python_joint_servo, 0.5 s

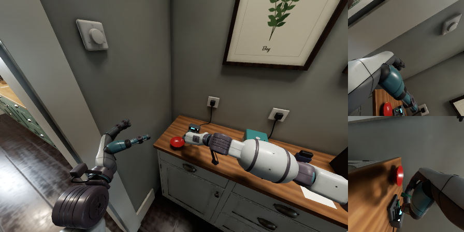R joints 37 63 -32 124 17 -39 -14, 694 -313 82, 74 -35 -57, 48 88 8, 1, tips 24 41 133, 28 69 135, 8 56 78. L joints 21 -1 -12 143 15 -51 85, 585 9 311, 49 -87 8, -87 -49 4, 119, tips 21 13 152, 30 -130 154, 6 -130 154. Torso joints 490. Camera 194 -28 607, 80 -26 -54, -31 -95 0
right.servo_j([0.650, 1.106, -0.560, 2.166, 0.293, -0.679, -0.241])
right.gripper.move(0.001)
right.move_thumb(0.024, 0.041, 0.133)
right.move_index(0.028, 0.069, 0.135)
right.move_middle(0.008, 0.056, 0.078)
left.servo_j([0.362, -0.010, -0.207, 2.499, 0.261, -0.892, 1.477])
left.gripper.move(0.119)
left.move_thumb(0.021, 0.013, 0.152)
left.move_index(0.030, -0.130, 0.154)
left.move_middle(0.006, -0.130, 0.154)
torso.move(0.490)

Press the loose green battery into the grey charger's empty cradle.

right.servo_j([0.894, 1.117, -0.628, 2.023, 0.850, -0.818, -0.306])
right.gripper.move(0.000)
right.move_thumb(0.025, 0.046, 0.131)
right.move_index(0.028, 0.065, 0.133)
left.servo_j([0.363, -0.009, -0.207, 2.499, 0.263, -0.893, 1.477])
